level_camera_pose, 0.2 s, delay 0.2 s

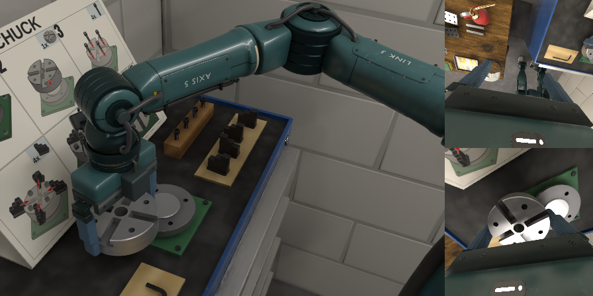R -118 491 432, -1 100 0, 55 0 83, 105. L -170 267 89, 0 100 0, 38 0 92, 110. Base. Camera 552, 4 63 78, 100 -6 0
R470623358499600500555500583105 L457567272500600500538500592110 B500500500

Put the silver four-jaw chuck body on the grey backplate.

R480621371499600500564500577095 L458567272500600500538500592110
